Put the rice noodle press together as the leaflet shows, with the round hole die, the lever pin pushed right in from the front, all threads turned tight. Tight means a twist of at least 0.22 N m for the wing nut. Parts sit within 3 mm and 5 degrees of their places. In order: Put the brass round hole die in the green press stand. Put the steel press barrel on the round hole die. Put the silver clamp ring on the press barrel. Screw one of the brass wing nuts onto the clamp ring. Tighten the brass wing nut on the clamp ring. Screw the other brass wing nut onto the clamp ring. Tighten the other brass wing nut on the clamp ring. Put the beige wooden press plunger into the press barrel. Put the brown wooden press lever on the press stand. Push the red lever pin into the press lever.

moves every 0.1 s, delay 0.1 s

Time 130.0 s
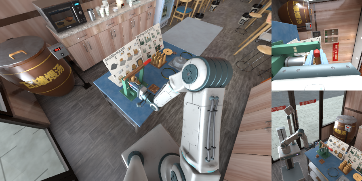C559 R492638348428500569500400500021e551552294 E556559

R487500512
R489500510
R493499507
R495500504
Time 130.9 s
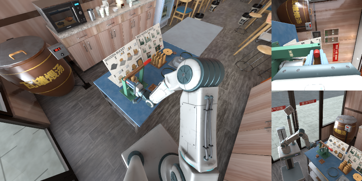C559 R486638354428500569500400500021e548553296 E556559

hold
hold
R498500502
R500500501500500500520
hold
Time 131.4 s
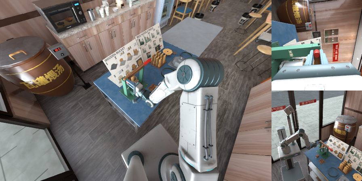C559 R486638354428500569500400500021e548553296 E556559

hold
hold
R501500498
R507500492
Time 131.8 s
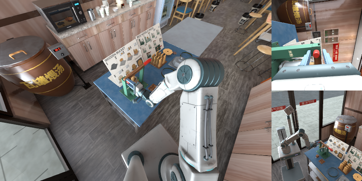C559 R486638354427500569500400500041e548553296 E556559

R515498486500500500509
R522494480
R524488478500500500523
R520479481
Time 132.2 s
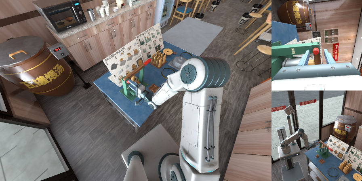C559 R491637349428500569500400500050e550551294 E556559

R515473487500500500509
R509475491
R506482495
R503491498
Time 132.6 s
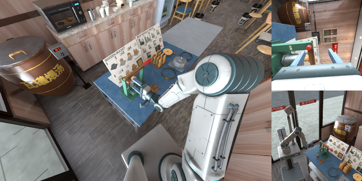C559 R498628343428500569500400500081e554542285 E556559

hold
hold
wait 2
R499500499
hold
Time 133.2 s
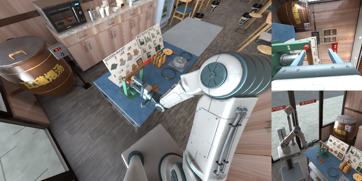C559 R499625342428500569500400500081e554540283 E556559

hold
hold
hold
hold
